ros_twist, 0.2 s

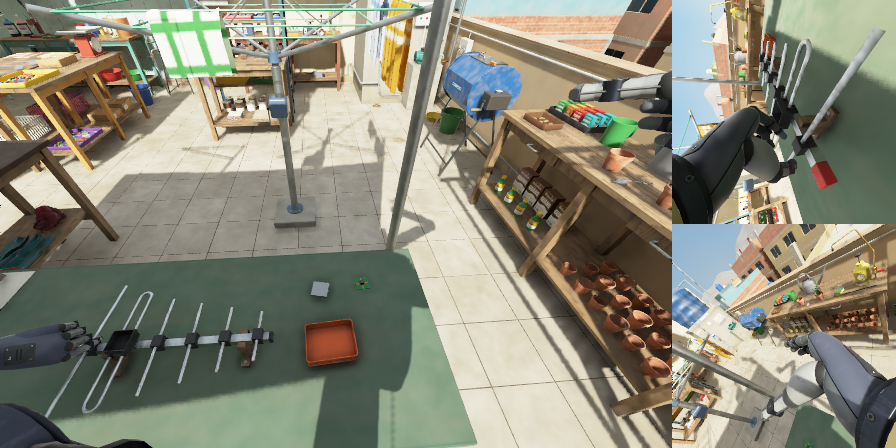R 459 -210 634, 81 49 -33, 48 -87 -11, 96, tips 15 -12 123, 21 106 124, 4 106 125, -13 107 122, -28 104 102. L 271 633 108, 62 17 -77, -26 97 0, 22, tips 14 -22 124, 15 -72 125, 7 -45 69, -10 -41 60, -22 -40 54. Base. Camera 131 17 721, 71 14 -69, 20 -98 0

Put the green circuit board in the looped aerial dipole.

right_twist: {linear: {x: 0.000, y: 0.000, z: 0.000}, angular: {x: 0.00, y: 0.00, z: 0.00}}
right_gripper: {position: 0.096}
right_thumb: {thumb_x: 0.000, thumb_y: 0.000, thumb_z: 0.000}
right_index: {index_x: 0.000, index_y: 0.000, index_z: 0.000}
right_middle: {middle_x: 0.000, middle_y: 0.000, middle_z: 0.000}
right_ring: {ring_x: 0.000, ring_y: 0.000, ring_z: 0.000}
right_little: {little_x: 0.000, little_y: 0.000, little_z: 0.000}
left_twist: {linear: {x: 0.152, y: -0.010, z: 0.085}, angular: {x: -0.09, y: 0.19, z: 0.36}}
left_gripper: {position: 0.022}
left_thumb: {thumb_x: 0.000, thumb_y: 0.000, thumb_z: 0.000}
left_index: {index_x: 0.000, index_y: 0.000, index_z: 0.000}
left_middle: {middle_x: -0.005, middle_y: 0.005, middle_z: 0.020}
left_ring: {ring_x: 0.000, ring_y: 0.007, ring_z: 0.000}
left_little: {little_x: -0.006, little_y: -0.003, little_z: -0.002}
cmd_vel: {linear: {x: 0.000, y: 0.000}, angular: {z: 0.00}}
